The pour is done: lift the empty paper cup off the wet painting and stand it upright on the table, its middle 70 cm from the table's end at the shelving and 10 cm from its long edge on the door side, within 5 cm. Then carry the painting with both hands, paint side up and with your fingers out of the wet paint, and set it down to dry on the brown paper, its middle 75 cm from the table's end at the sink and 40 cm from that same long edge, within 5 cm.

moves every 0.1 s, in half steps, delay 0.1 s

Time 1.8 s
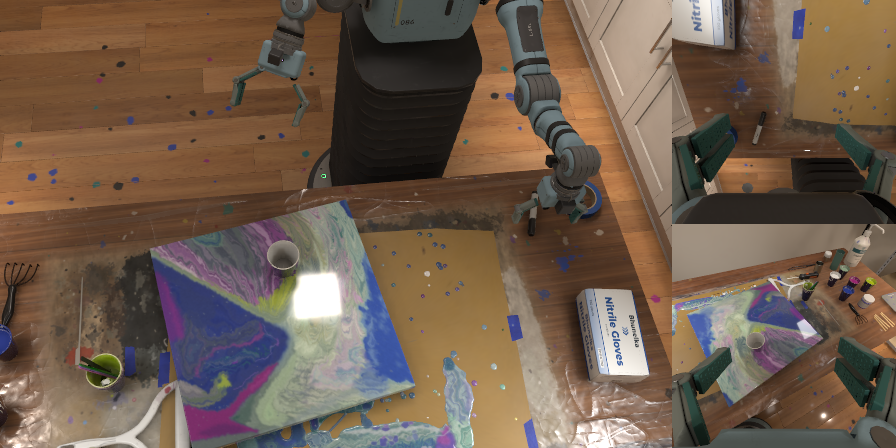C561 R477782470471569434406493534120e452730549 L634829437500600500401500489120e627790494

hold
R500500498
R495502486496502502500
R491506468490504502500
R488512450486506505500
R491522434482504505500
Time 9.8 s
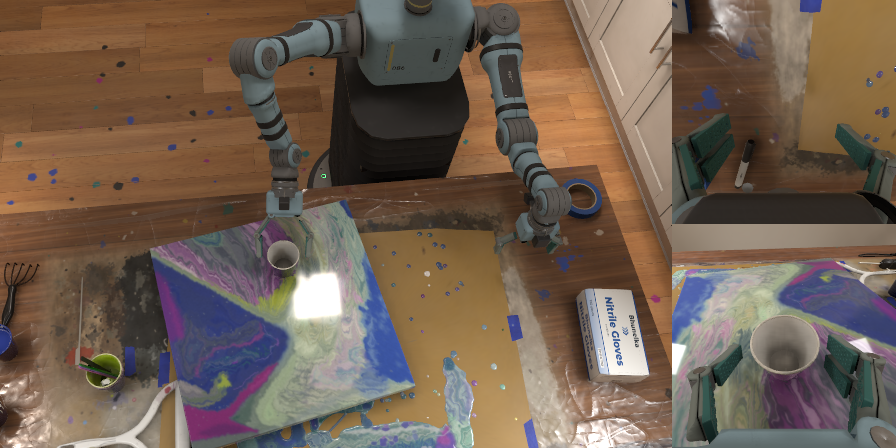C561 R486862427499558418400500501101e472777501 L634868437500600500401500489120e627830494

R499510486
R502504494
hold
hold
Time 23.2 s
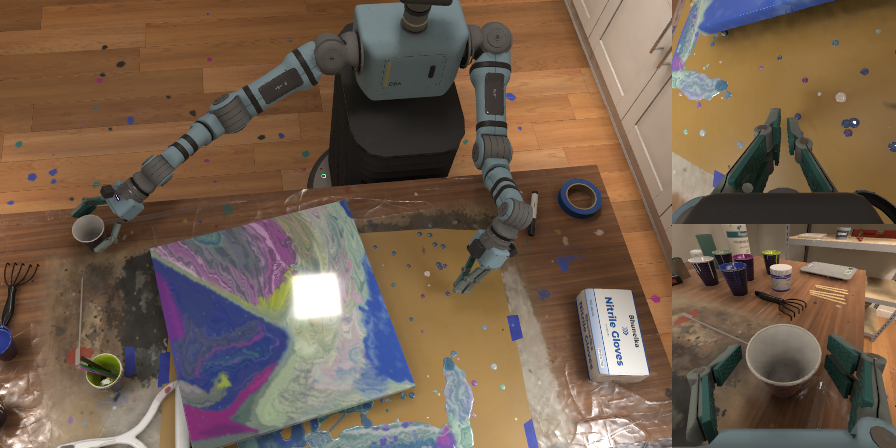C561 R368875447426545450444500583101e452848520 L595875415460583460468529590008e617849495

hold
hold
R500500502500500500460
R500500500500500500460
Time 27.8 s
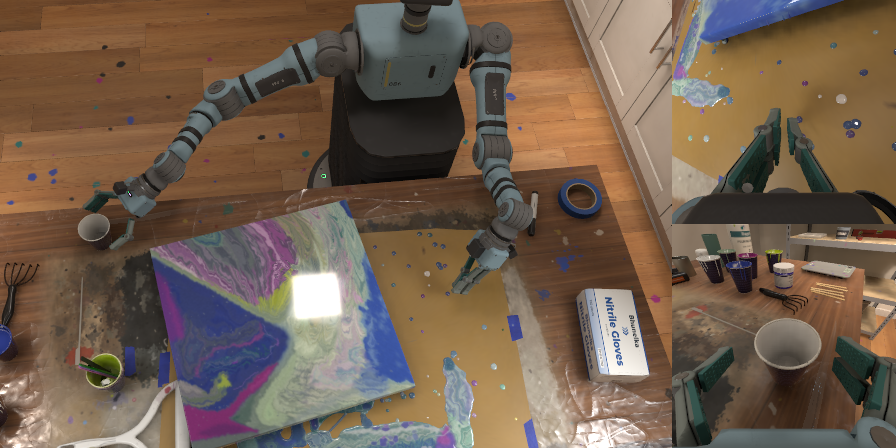C561 R375871450425545450445500583120e446846532 L593873414458581459475533591008e617847494

R484442495484500513500 L473482487482526501503
R480444491479498519500 L472484491482526501496
R479446487473496521500 L470488493482526501500
R483448483469490521500 L468492497480528503500
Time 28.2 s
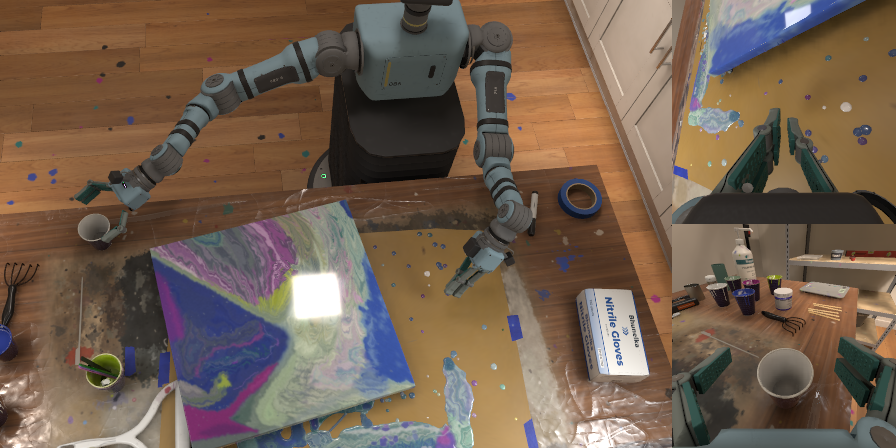C561 R371859449422531446444505583120e445843533 L587870412450576458491544589004e616844493

R493450478469484521500 L466498501482528503495
R505456472471478517500 L466502505482528503500
R515462469472474513500 L466506507482526501500
R525468465474470507500 L466510511480526503500
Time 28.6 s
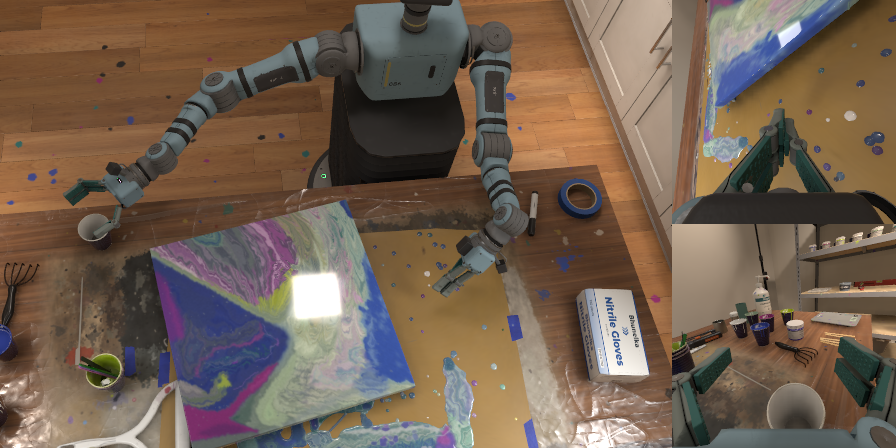C561 R370849444427509432433514573120e445843533 L580870412441570460508555583000e615846494

R531478463480468503500 L468512513482526503500
R533488467488470500500 L474510513484522503500
R533496475494474498500 L478508511486518503500
R531496477494476496500 L480506511488514502500
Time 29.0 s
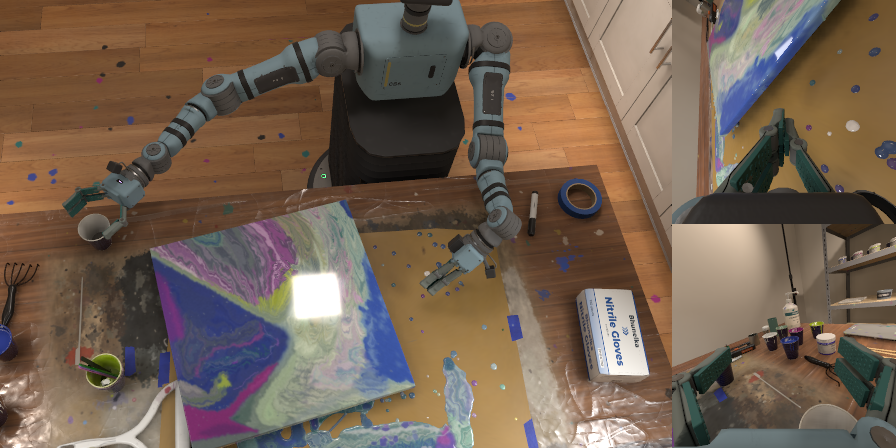C561 R376845437443499418420521556120e445844532 L574872414434564462521565573000e614850495

R535500475498474494500 L478508513486516503500
R545510470504468490500 L473508515482520503500
R553518470509466486500 L469510517478522503500
R557522474511466484500 L469506519476522503500
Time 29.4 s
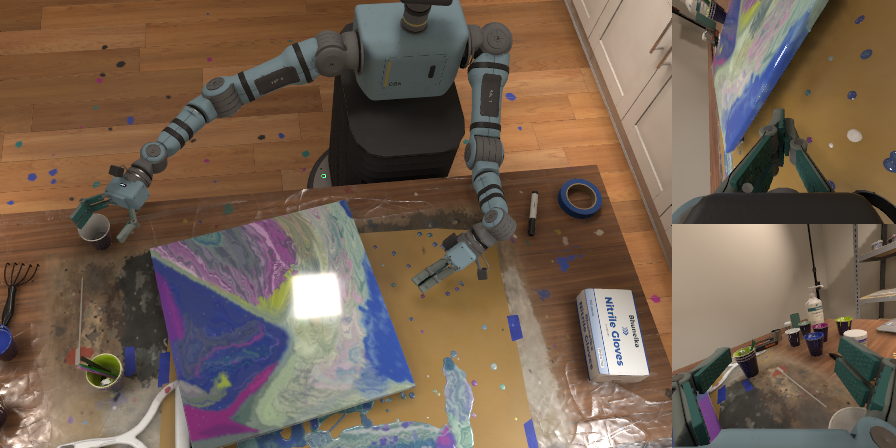C561 R384846431460501408412526539120e446845530 L569873417428559463528573562000e612855497

R559524480515466483500 L473504519474520503500
R561528486519466483500 L473502519474520503500
R558530492523470483500 L473500519474518503500
R558532498525472483500 L473498519472518503500
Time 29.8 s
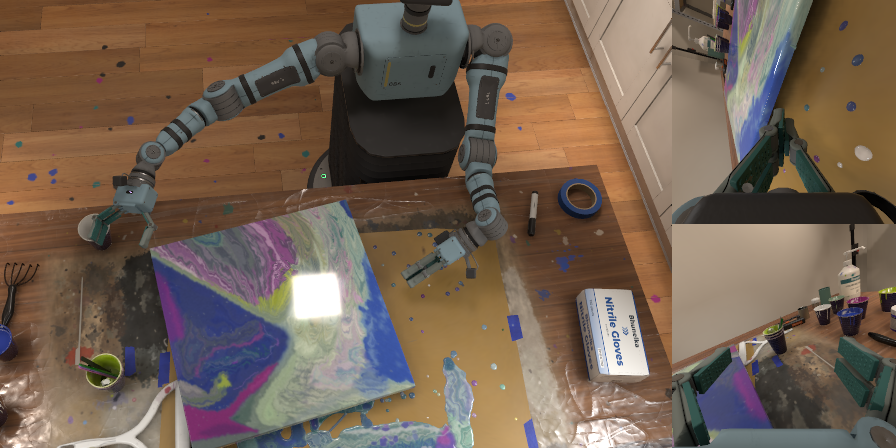C561 R396851427483514403408534521120e447844527 L563874421422551464535584542000e610861500

R554534506529474483500 L477496517472514501500
R551534514531474485500 L480494513476512501500
R547532518531478485500 L484494511480510503500
R543530520530480487500 L488494508486508503500
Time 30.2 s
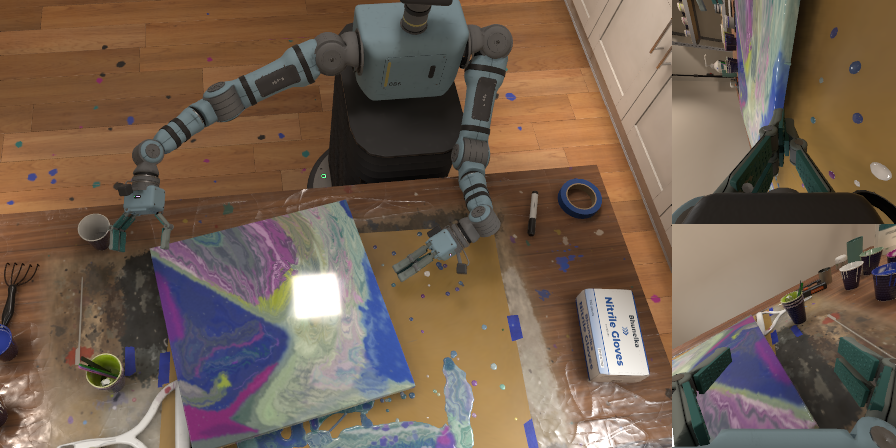C561 R407858428502534406410541512120e447842525 L558873424418544463537590523000e607865503

R533524519524486491500 L494496504492504502500
R523516515518490495500
R514508511512494498500
hold
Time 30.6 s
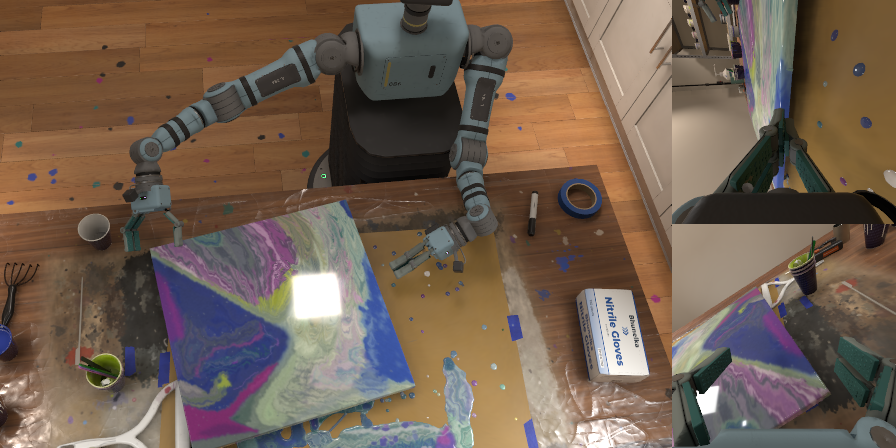C561 R413863431512548413411544512120e448841524 L557873425417541463537591517000e607866504

R502500502
hold
hold
R502508500 L498506498
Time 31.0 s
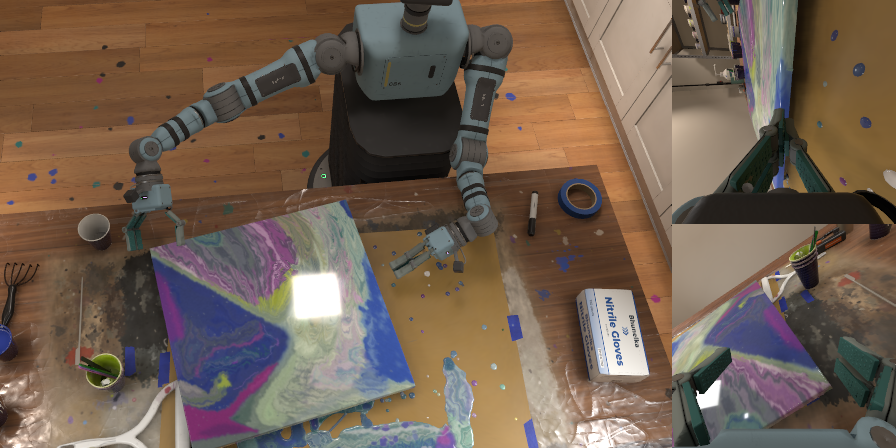C561 R413863432513549414411544511120e448841524 L557873425417541463537591517000e607866504

R502518500 L494512496
R502532500 L490520492
R504542500 L486526489
R506544498 L483530487
